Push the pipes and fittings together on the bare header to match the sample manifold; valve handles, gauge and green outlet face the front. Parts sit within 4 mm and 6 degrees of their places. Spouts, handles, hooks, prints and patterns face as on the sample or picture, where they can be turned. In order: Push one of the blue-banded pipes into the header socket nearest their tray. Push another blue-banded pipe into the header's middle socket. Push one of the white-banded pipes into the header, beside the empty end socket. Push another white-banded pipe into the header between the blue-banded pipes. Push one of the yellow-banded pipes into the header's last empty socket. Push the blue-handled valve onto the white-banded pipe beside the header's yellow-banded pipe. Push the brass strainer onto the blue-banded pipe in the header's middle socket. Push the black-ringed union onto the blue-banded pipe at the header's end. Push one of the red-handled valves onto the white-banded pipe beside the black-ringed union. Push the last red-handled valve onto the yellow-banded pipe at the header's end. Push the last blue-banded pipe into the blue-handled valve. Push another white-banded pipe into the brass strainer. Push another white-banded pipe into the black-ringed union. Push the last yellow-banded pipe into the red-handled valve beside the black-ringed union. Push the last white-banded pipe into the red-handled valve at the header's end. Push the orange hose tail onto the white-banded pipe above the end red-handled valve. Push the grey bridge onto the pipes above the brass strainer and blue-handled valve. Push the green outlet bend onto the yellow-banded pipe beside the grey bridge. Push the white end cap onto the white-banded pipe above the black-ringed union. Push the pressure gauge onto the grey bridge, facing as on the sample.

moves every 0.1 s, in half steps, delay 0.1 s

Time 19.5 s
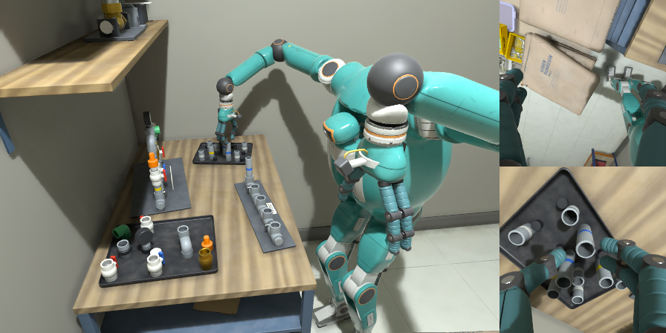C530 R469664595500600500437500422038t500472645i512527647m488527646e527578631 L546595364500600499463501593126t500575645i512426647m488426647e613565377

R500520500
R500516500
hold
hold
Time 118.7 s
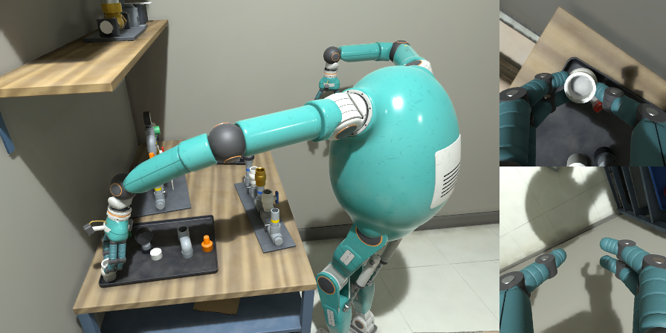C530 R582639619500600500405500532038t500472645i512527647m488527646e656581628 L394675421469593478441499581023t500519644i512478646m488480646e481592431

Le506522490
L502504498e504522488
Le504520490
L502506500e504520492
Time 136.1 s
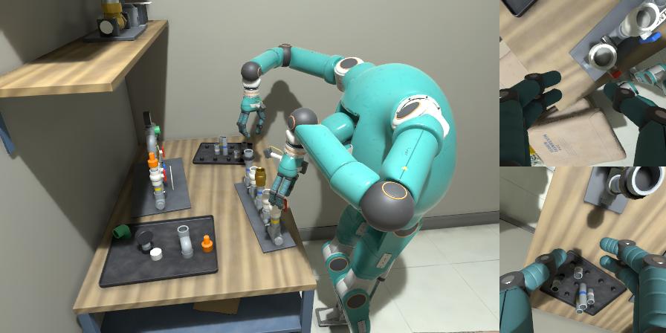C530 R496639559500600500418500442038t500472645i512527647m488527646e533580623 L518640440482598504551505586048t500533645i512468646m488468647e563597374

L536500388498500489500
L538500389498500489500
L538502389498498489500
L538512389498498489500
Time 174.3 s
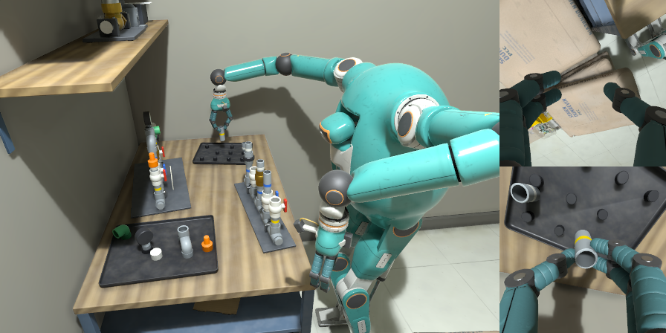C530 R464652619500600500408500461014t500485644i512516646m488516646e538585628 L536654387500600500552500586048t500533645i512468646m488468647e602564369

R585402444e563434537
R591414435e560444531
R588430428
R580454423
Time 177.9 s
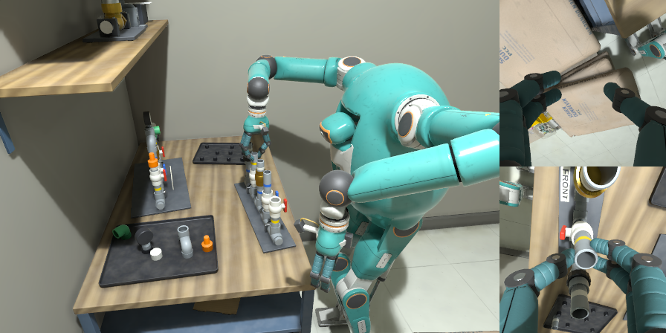C530 R497642515494600498408494461013t500485644i512516646m488516646e511585589 L537654387500600500552500586048t500533645i512468646m488468647e602564369

hold
R501516504
hold
Rt500523489i500481493m500481493
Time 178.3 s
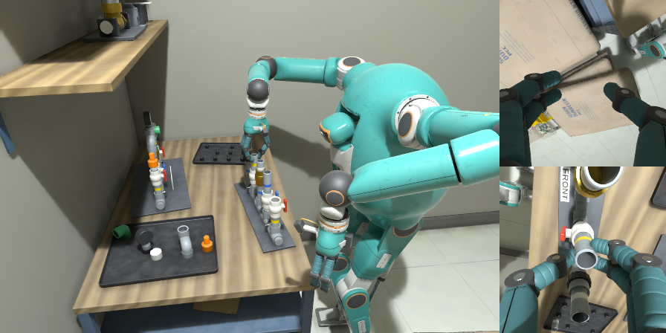C530 R497643515494600498408494461013t500486644i512516646m488516646e511585590 L537654387500600500552500586048t500533645i512468646m488468647e602564369

R502510502t500508497i500493498m500493498
R502506502t500499500i500501500m500501500
R500502500t500498500i500501500m500502500
R500500500t500497500i500502500m500503500
Rt500496500i500503500m500503500
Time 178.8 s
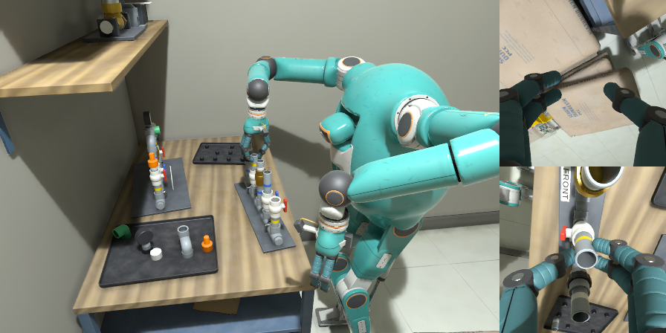C530 R498643515495600498408495461019t500483644i512519646m488519646e510585589 L537654387500600500552500586048t500533645i512468646m488468647e602564369

R500498502t500489501i500509500m500509500
R500488500m500507500
R500474502i500505500
R497456516
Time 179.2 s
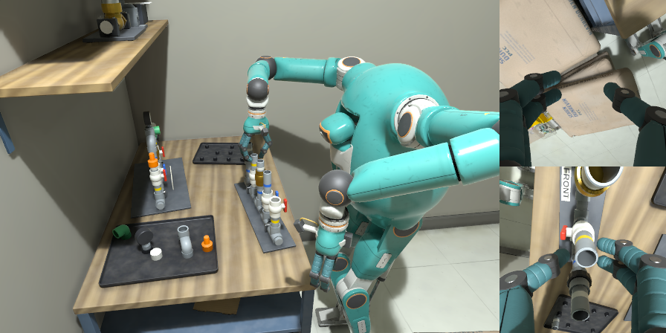C530 R498640515495600498408495461037t500473645i512527646m488527646e511584589 L536654387500600500552501586048t500533645i512468646m488468647e602564369

R496444534
R494450558
R490466581
R489486600500500498500e544484583
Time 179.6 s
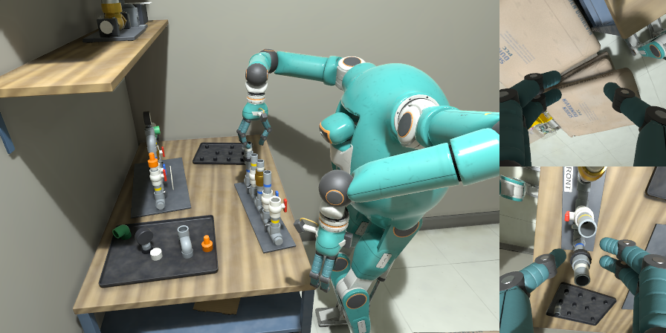C530 R496630524495600498408494461038t500472645i512527646m488527646e516578600 L536654387499600500552500586048t500533645i512468646m488468647e602564369

R487496607
R487500609503500496500
R487502609
R487514607
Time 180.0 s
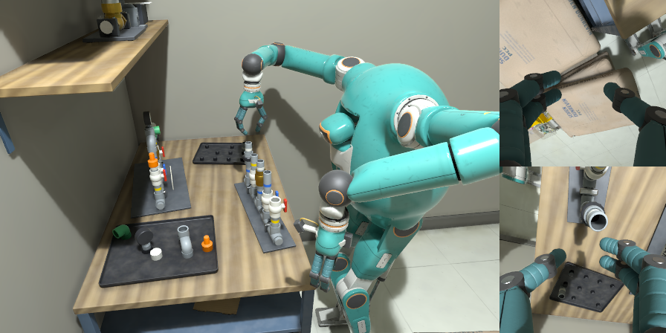C530 R494629551497600499408496461038t500472645i512527646m488527646e528576618 L536654387499600500552500586048t500533645i512468646m488468647e602563369

R487526607500500498500
R485546609
R485566609
R487580607502500498500e551506535
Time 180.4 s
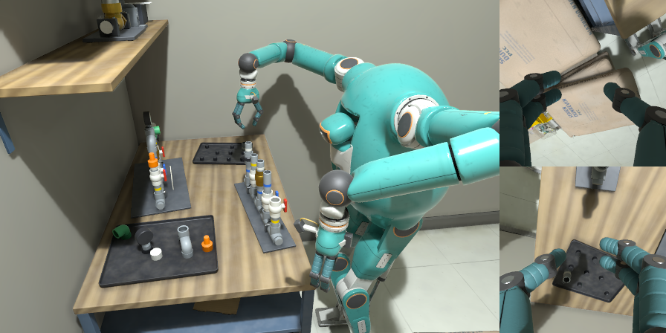C530 R491637572498600499408497461038t500472645i512527646m488527646e542577631 L537654387500600500552500586048t500533645i512468646m488468647e602564369

R487584607502500498500
R487588607500500498500
R488588605
R487580599
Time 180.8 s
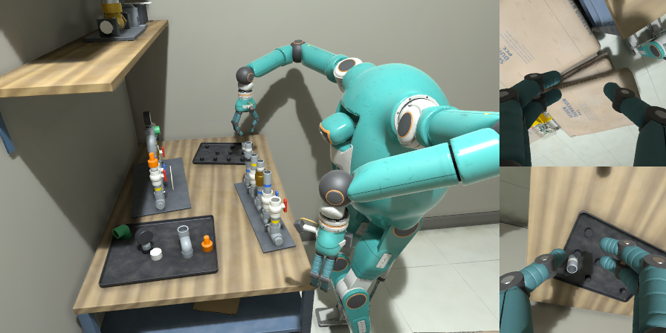C530 R488658599500600499408499461038t500472645i512527646m488527646e550580636 L537654387500600500552500586048t500533645i512468646m488468647e602564369

R489570587502500500500
R493550562
R496532536
R497514516500500500500
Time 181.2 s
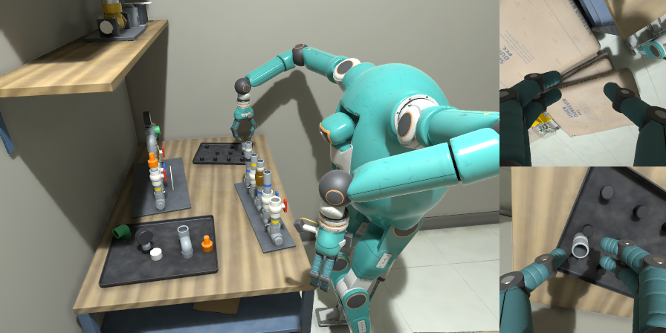C530 R487669613500600500408500461038t500472645i512527646m488527646e552584637 L536654387500600500552500586048t500533645i512468646m488468647e602564369

hold
hold
hold
R502512498
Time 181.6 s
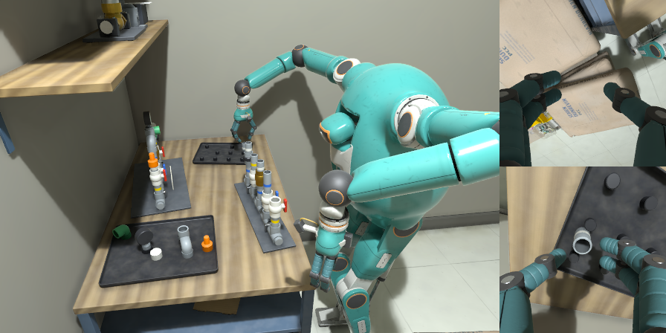C530 R487670614500600500408500461038t500472645i512527646m488527646e552584637 L537654387500600500552500586048t500533645i512468646m488468647e602564369

R504524499
R504528499502500498500
R502524500
R502520500
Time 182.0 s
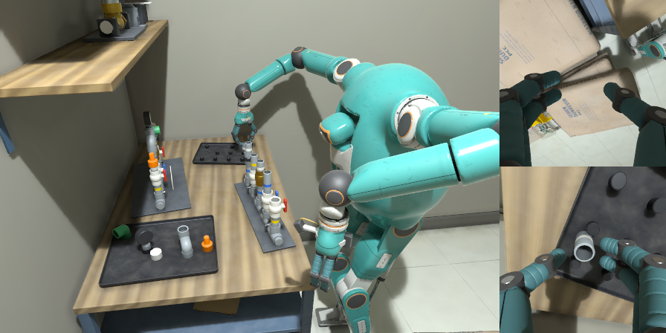C530 R487675614500600501408501460038t500472645i512527646m488527646e551587637 L536654387500600500552500586048t500533645i512468646m488468647e602564369

R502516500
R500508500
hold
hold
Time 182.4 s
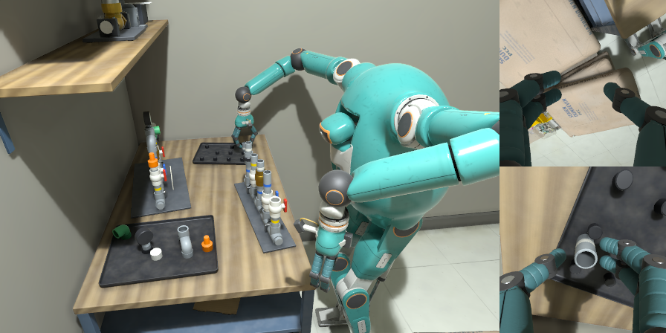C530 R488677614500600501408501461038t500472645i512527646m488527646e551588637 L537654387500600500552500586048t500533645i512468646m488468647e602564369

Rt500504500i500496500m500496500
Rt500512500i500488500m500488500
hold
Rt500511500i500488500m500488500
Rt500507497i500495498m500495498
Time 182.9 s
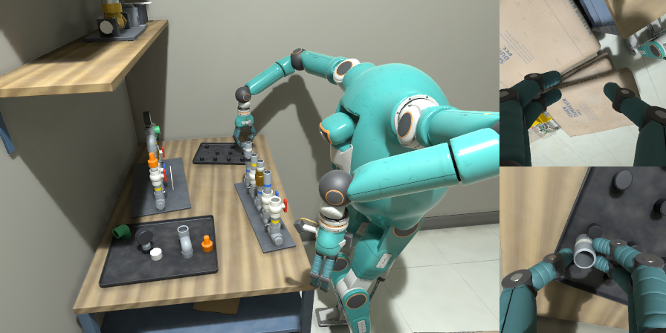C530 R487677614500600501408501461018t500482646i512517647m488517647e551588637 L537654387500600500552500586048t500533645i512468646m488468647e602564369

Rt500518491i500487494m500487494
Rt500528484i500479490m500479490
Rt500529483i500477489m500477489
Rt500528484i500477489m500476489
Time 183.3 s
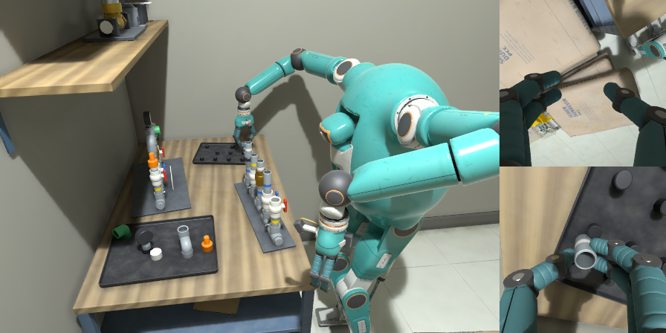C530 R487677614500600501408501461014t500485644i512515646m488516646e551588637 L536654387500600500552500586048t500533645i512468646m488468647e602564369

hold
Rt500527485
Rm500475489
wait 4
R500498500
R500488500
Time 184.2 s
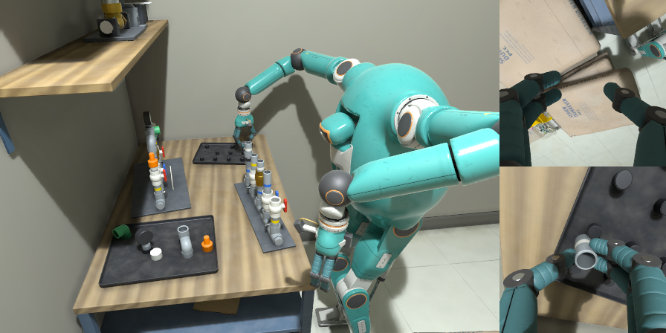C530 R488677614500600501408501461013t500485644i512515646m488516646e551588637 L537654387500600500552500586048t500533645i512468646m488468647e602564369

R500470500
R500444500
R501422496e515460505
R502406486e514454502
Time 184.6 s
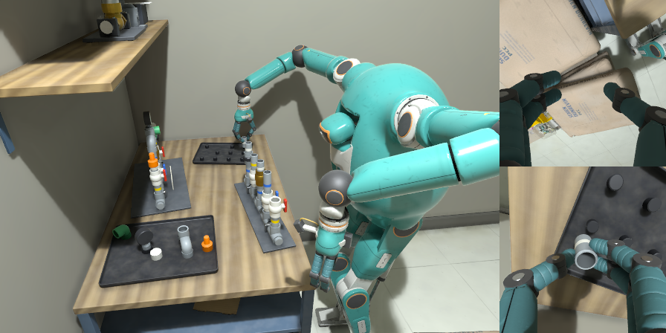C530 R488663613500600501408500461013t500485644i512515646m488516646e553582637 L536654387500600500552501586048t500533645i512468646m488468647e602564369

R505400468
R511398439
R513398413
R516398397
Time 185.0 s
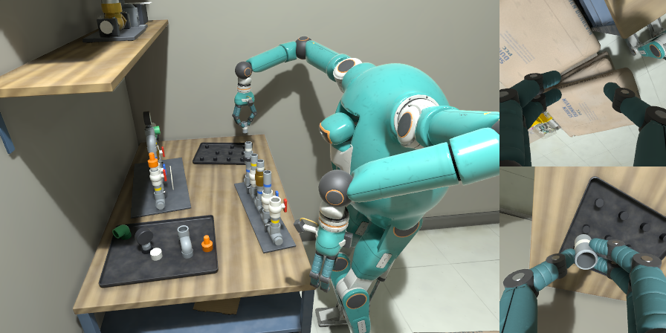C530 R490641598500600501408500461013t500485644i512515646m488516646e554575637 L537654387500600500552501586048t500533645i512468646m488468647e602564369

R517400389
R519414388
R519432388e442490461
R520458386e437492455
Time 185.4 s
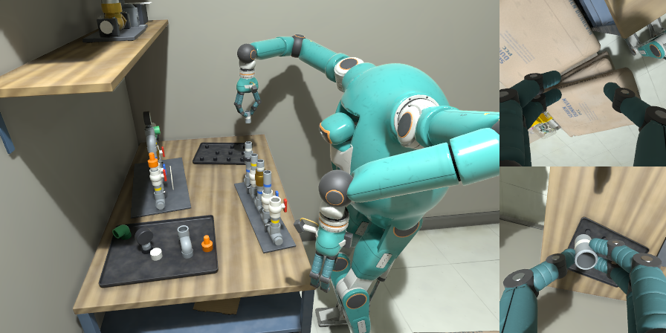C530 R493624576500600501408500461013t500485644i512515646m488516646e543572630 L537654387500600500552500586048t500533645i512468646m488468647e602564369

R518482385
R518496385
R518498385
R519500388
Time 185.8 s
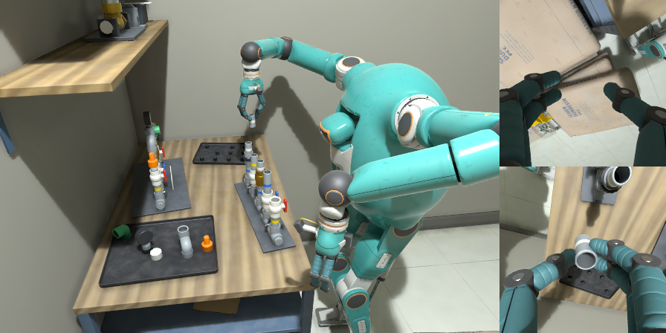C530 R497622551500600501408501461013t500485644i512515646m488516646e528573617 L536654387500600500552500586048t500533645i512468646m488468647e602564369

R519502388
R518500385t500527486m500475488e442498411
R518500385e448494404
R519500388e454496401
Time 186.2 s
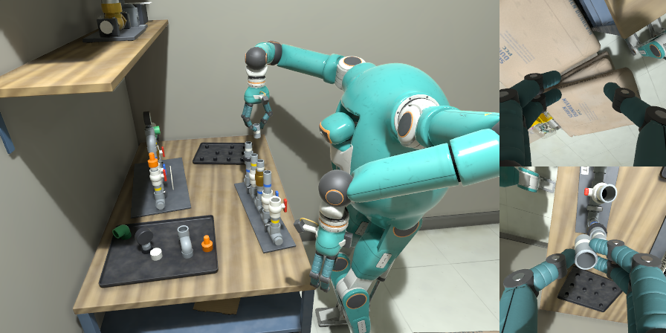C530 R501622526500600501408501461013t500485644i512515646m488516646e515573597 L536654387500600500552501586048t500533645i512468646m488468647e602564369

R519502388e463498396
R518500385
R518500385500500500500
R519502388
